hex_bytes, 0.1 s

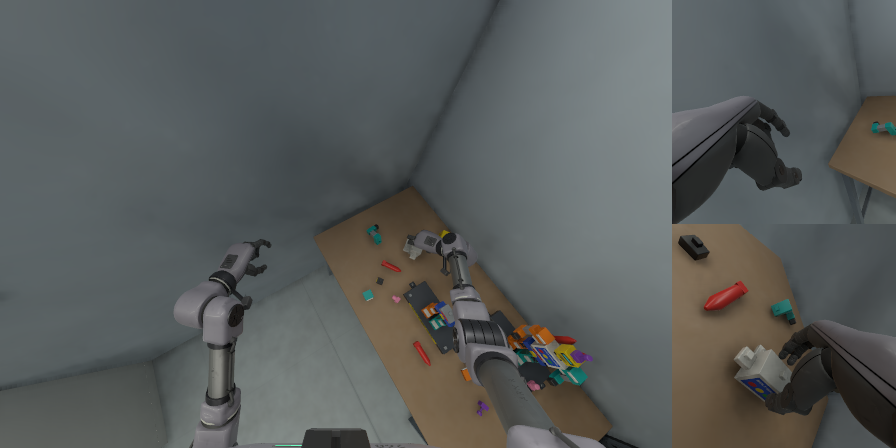R 357 920 311, 15 94 31, -89 -1 46, 54, tips 15 12 124, 24 81 125, 5 81 125, -11 40 66, -27 38 60. L -214 650 184, 29 91 30, -7 33 -94, 31, tips 15 -14 125, 23 -78 126, 5 -44 74, -11 -40 66, -27 -38 60. Base. Head 0 66. Camera 979, 0 91 41, 100 0 0

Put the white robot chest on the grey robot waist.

80F7FE81180080080087F8018188007FD7E68008007E6801800800800800800800800800800800800800AAD800800800800800800800800800800800800800800800800800800800800
